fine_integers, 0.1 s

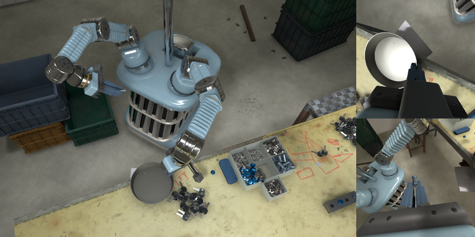R 471 85 127, -48 57 -67, 76 65 1, 11. L 610 403 22, 16 -23 -96, -87 42 -25, 4. Camera 942 622 1028, -46 -26 -85, -51 86 1
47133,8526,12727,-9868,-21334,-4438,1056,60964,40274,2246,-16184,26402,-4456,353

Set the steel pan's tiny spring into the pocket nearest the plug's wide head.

47123,8508,12747,-9866,-21334,-4442,815,60904,40276,2262,-16193,26413,-4462,1553
